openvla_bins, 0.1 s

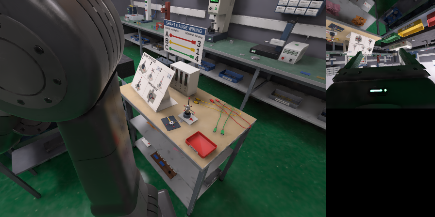R -423 9 459, 3 -3 100, -100 -6 3, 110. Base. Camera 681, 0 -77 -64

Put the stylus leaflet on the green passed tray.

128 128 128 128 128 128 255 150 136 123
